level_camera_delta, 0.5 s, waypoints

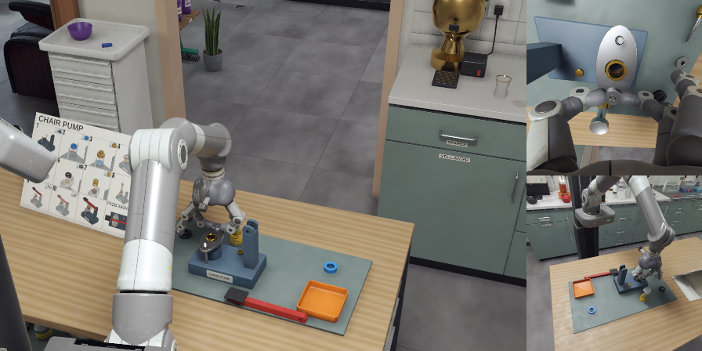R -136 1175 1506, 1 100 0, -95 1 31, 18, tips 0 -23 157, 30 95 175, 0 18 158, -30 96 176. Camera 1285, 0 55 83, 100 1 0

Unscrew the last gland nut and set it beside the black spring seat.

R500499499500456500485t500521488i500499500m500469479r500499501
